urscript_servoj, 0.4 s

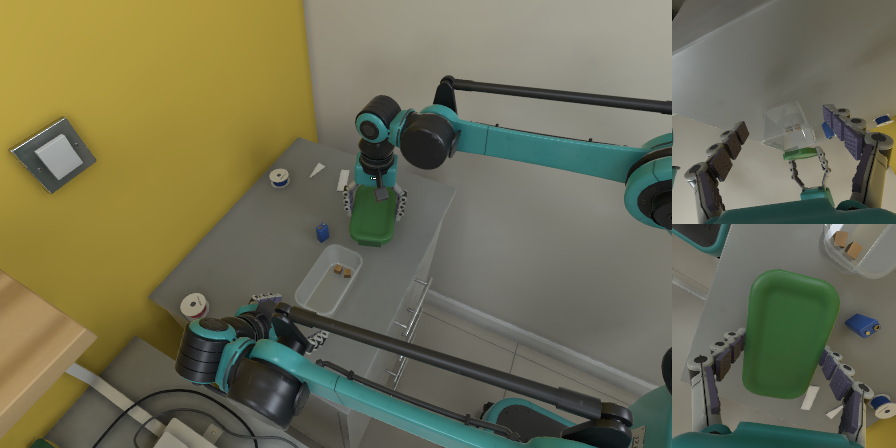R joints 3 51 98 0 90 -112, 734 -215 61, 0 0 -100, 94 33 0, 96. L joints 5 62 101 39 96 78, 752 79 50, -5 -63 -77, 99 -14 5, 106. Torso joints 21. Camera 510 305 720, 34 -53 -78, -87 -48 -5
servoj([0.0545, 0.8983, 1.7190, 0.0048, 1.5640, -1.9616]) # right
rq_move(44) # right
servoj([0.0858, 1.0810, 1.7642, 0.6832, 1.6691, 1.3575]) # left
rq_move(22) # left
set_torso([0.021])

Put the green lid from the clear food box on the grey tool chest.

servoj([0.0574, 0.9263, 1.7962, 0.0063, 1.5689, -1.9697]) # right
rq_move(70) # right
servoj([0.0066, 1.0586, 1.6387, 0.3474, 1.5957, 1.2985]) # left
rq_move(31) # left
